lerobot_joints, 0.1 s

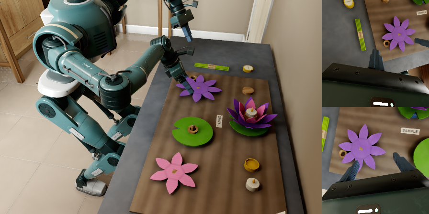R joints 88 35 -89 117 -120 75 63, 481 -56 835, 49 19 -85, 37 -93 0, 98. L joints 121 62 -112 127 -95 63 42, 449 197 905, 46 -21 -86, -42 -91 0, 0. Torso joints 245. Base. Camera 581 -957 1472, -17 74 -65, 97 22 -1
{"right_j1.pos": 87.6, "right_j2.pos": 35.0, "right_j3.pos": -89.0, "right_j4.pos": 116.7, "right_j5.pos": -120.3, "right_j6.pos": 75.2, "right_j7.pos": 63.5, "right_grip.pos": 89, "left_j1.pos": 121.4, "left_j2.pos": 62.0, "left_j3.pos": -112.1, "left_j4.pos": 126.6, "left_j5.pos": -95.0, "left_j6.pos": 62.7, "left_j7.pos": 42.1, "left_grip.pos": 0, "t1.pos": 244.6, "forward.pos": 0.0, "left.pos": 0.0, "turn_left.pos": 0.0}

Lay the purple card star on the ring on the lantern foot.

{"right_j1.pos": 88.7, "right_j2.pos": 27.2, "right_j3.pos": -90.4, "right_j4.pos": 113.0, "right_j5.pos": -118.2, "right_j6.pos": 76.6, "right_j7.pos": 65.7, "right_grip.pos": 89, "left_j1.pos": 121.8, "left_j2.pos": 62.0, "left_j3.pos": -111.9, "left_j4.pos": 126.5, "left_j5.pos": -94.3, "left_j6.pos": 63.0, "left_j7.pos": 41.9, "left_grip.pos": 0, "t1.pos": 241.1, "forward.pos": 0.0, "left.pos": -0.1, "turn_left.pos": 0.0}
